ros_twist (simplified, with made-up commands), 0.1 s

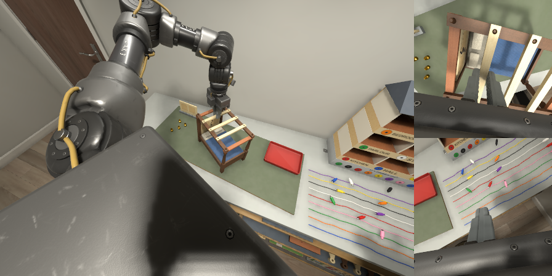R 488 -321 1095, 57 6 -82, 9 -100 -1, 0. L 487 387 1041, 0 0 -100, -22 -98 0, 14. Base. Head 46 53. Camera 102 53 1532, 42 43 -80, 72 -69 0

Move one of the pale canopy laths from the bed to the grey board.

right_twist: {linear: {x: 0.000, y: 0.000, z: 0.000}, angular: {x: 0.00, y: 0.00, z: 0.00}}
right_gripper: {position: 0.000}
left_twist: {linear: {x: 0.000, y: 0.000, z: 0.000}, angular: {x: 0.00, y: 0.00, z: 0.00}}
left_gripper: {position: 0.000}
cmd_vel: {linear: {x: 0.000, y: 0.000}, angular: {z: 0.00}}
head: {pan: 0.00, tilt: 0.00}
